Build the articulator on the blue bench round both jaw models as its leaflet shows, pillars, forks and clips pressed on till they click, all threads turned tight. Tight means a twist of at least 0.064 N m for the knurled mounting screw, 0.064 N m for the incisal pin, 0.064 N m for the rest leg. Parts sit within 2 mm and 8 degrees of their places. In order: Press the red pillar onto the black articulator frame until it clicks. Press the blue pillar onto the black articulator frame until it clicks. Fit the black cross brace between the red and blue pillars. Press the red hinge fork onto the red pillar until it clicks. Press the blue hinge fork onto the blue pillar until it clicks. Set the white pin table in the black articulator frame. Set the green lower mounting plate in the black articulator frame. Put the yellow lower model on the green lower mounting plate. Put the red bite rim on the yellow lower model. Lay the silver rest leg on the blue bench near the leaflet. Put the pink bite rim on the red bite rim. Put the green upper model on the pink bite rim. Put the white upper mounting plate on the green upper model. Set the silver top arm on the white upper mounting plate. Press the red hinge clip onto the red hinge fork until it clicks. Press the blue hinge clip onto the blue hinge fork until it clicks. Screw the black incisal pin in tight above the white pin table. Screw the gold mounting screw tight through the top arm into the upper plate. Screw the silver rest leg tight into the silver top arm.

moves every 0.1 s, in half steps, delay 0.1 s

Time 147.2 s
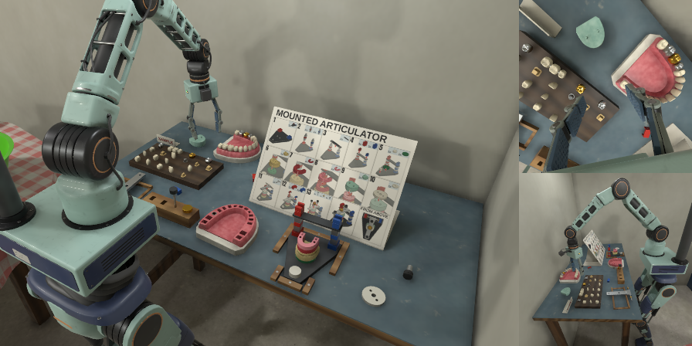C534 R454656550503600502587496549076e431537479

R458538587499480503500
R462540582499482503500
R468536570501486502500
R477532555501488502500
R488516528
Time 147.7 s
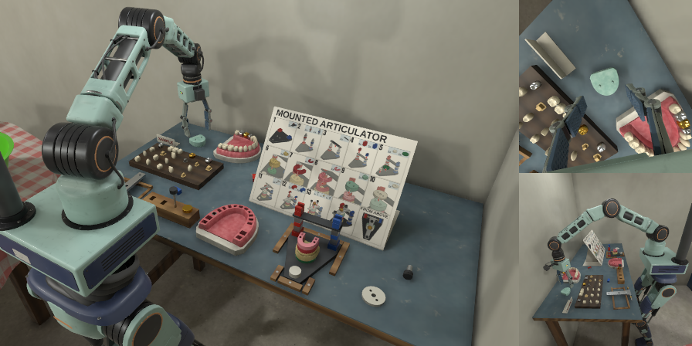C534 R443667573501600500577499563076e430559494

R497504509
hold
hold
R502522499
R501540497
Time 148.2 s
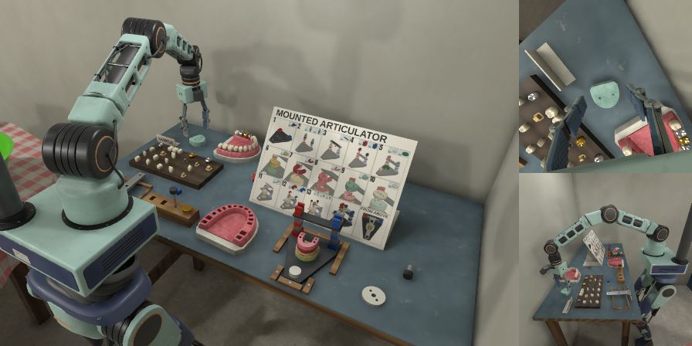C534 R441669577500600500576500565076e429564496

R501544497
R501536497
R500520500
hold
R500500500
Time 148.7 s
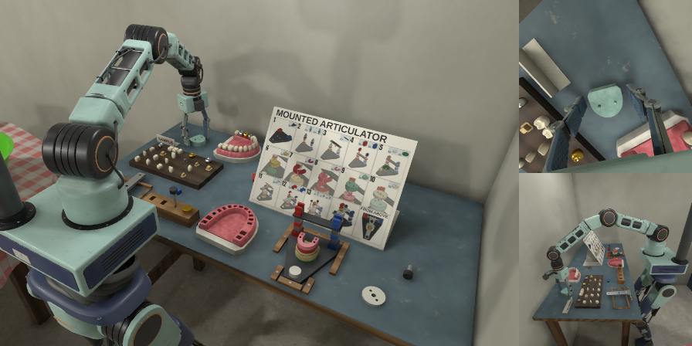C534 R441678576500600501576500565076e430568498

R500500500498500501477
hold
hold
hold
hold
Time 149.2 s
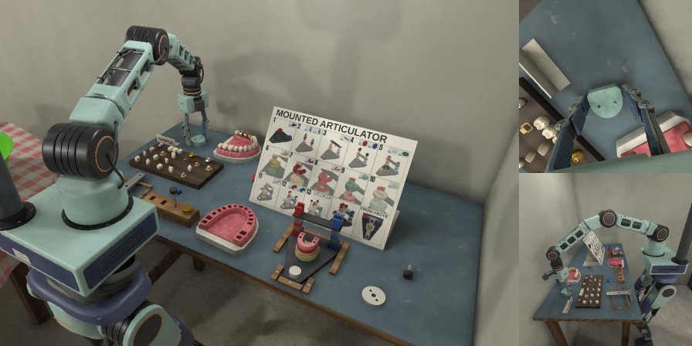C534 R441678576500600500576500565064e430569498

hold
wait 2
R501474497
R503446493502502499500
R510428472502508499500
R517430447499514498500
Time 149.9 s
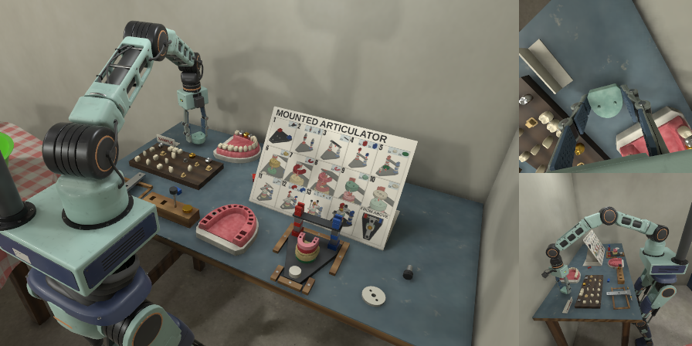C534 R441675576500600500576500565057e430564496

R526434429497518499500
R532446415497520499500
R535456406497522499500e498422443
R537464405496522498500
R539474405496522498500
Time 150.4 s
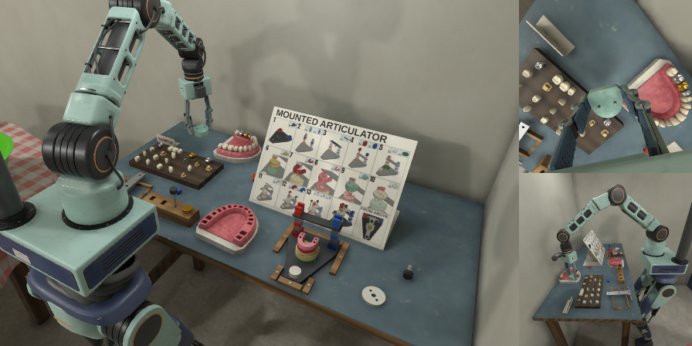C534 R449657555501600501586499551057e430541482

R543482403497522499500
R544486402497522499500
R544488402497520499500
R546494404497520502500
R547498402497522502500
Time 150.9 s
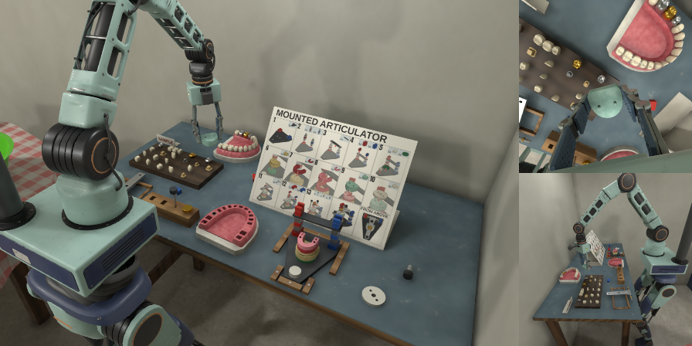C534 R460651529503600499595498533057e431527467

R547500402498522501500
R544500405498520501500
R544500405497520499500
R545500406497520499500
R544500405498520501500
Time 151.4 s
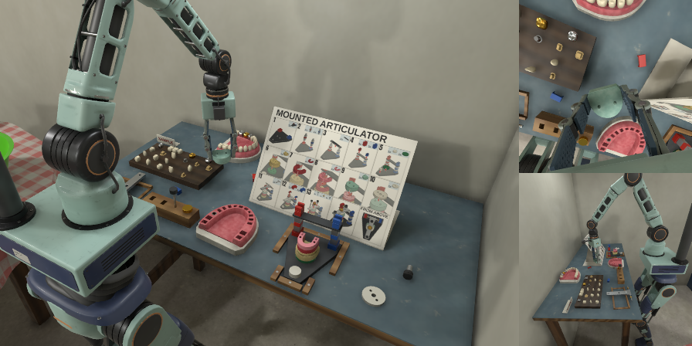C534 R473651502501600498599499513057e435520454

R547500402498522501500
R550500403498522501500
R551502407498520501500
R552502409498520501500
R554502410499520498500
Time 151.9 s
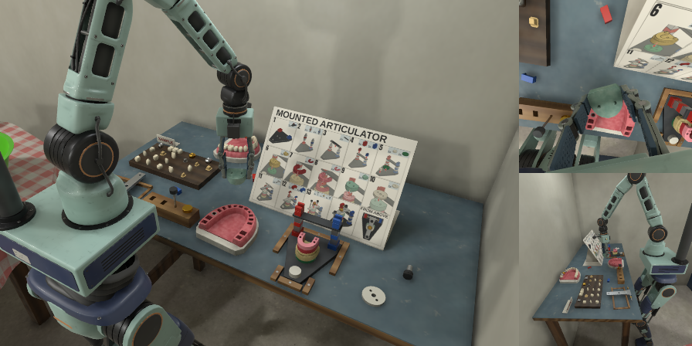C534 R487652476499600497600501492057e439516443

R558504412499520498500
R561506415500520500500
R566506419500520500500
R571506420499518498500
R573510423499518498500
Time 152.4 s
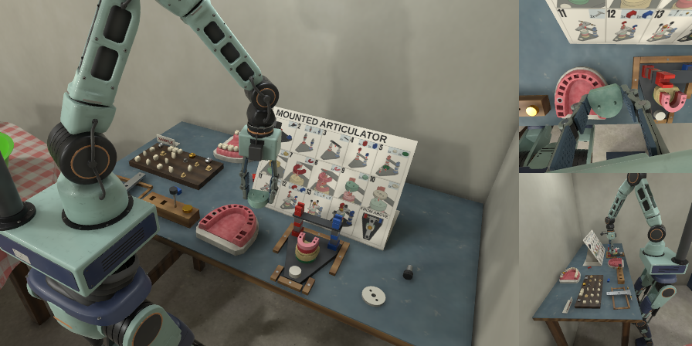C534 R503653452498600498596501473057e448518437

R577512428501518497500
R582512432502518496500e554528490
R580512440502516496500
R572510453501512497500
R557508463501510497500
